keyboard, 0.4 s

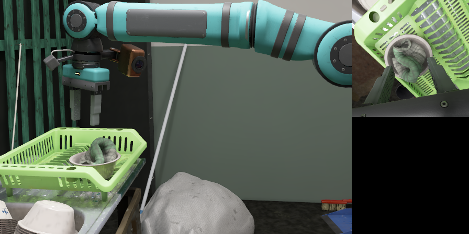R -219 187 900, -9 100 3, -82 -9 57, 55. Camera 371, 0 21 98, 100 2 0

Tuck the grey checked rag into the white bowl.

> d24 f26 w32 k1 l4 x45
